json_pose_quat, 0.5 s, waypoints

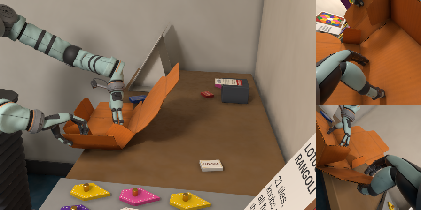R 528 -200 79, 46 22 -86, 67 55 50, 31, tips 14 20 103, 17 60 104, 3 67 104. L 583 46 14, 1 -1 -100, -40 92 -1, 75, tips 13 2 104, 18 -86 105, 3 -86 105. Base. Camera 877 -1057 556, -12 92 -38, 99 14 2
{"right": {"position": [0.528, -0.200, 0.079], "rotation": [0.165, 0.427, 0.865, 0.206], "gripper": 0.031, "thumb": [0.014, 0.020, 0.103], "index": [0.017, 0.060, 0.104], "middle": [0.003, 0.067, 0.104]}, "left": {"position": [0.583, 0.046, 0.014], "rotation": [0.002, -0.203, 0.979, -0.005], "gripper": 0.075, "thumb": [0.013, 0.002, 0.104], "index": [0.018, -0.086, 0.105], "middle": [0.003, -0.086, 0.105]}, "base": [0.000, 0.000, 0.000]}

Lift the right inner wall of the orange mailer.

{"right": {"position": [0.524, -0.139, 0.121], "rotation": [0.159, 0.269, 0.940, 0.137], "gripper": 0.059, "thumb": [0.012, -0.003, 0.103], "index": [0.017, 0.069, 0.105], "middle": [0.003, 0.069, 0.105]}, "left": {"position": [0.581, 0.047, 0.008], "rotation": [-0.001, -0.200, 0.980, -0.001], "gripper": 0.074, "index": [0.018, -0.085, 0.105], "middle": [0.005, -0.083, 0.107]}}
